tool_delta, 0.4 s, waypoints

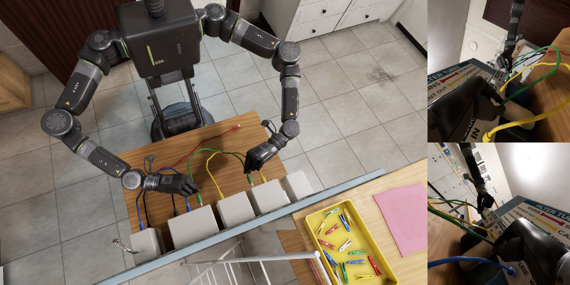R -52 844 153, 69 66 -30, 72 -67 17, 0, tips 15 39 125, 16 55 127, 7 45 63, -10 43 56, -22 42 51. L 151 843 228, -33 71 -63, 78 57 24, 0, tips 15 -37 125, 17 -53 126, 6 -45 63, -11 -44 55, -23 -42 51. Base. Camera 1048, 2 93 38, 100 -2 0

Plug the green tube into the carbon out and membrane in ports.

R494499504496495496501t505541477i510457473m500499501r500500500l501499501 L492499504500500500501t502478492i504523490m500500499r501500500l501500500 B501500501
